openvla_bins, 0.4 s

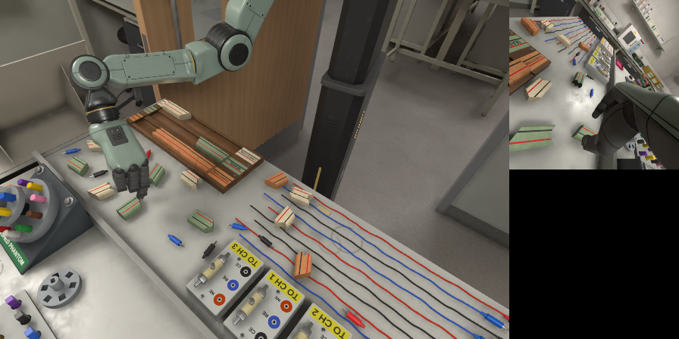R -290 39 733, -16 76 63, 66 56 -51, 25, tips 20 25 149, 20 87 150, 8 52 90, -13 48 80. Base. Camera 637, 3 -70 -72

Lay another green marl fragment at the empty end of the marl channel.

116 144 122 129 108 108 55 128 128 128 128 128 128 128 128 128 128 128 128 128 128 128
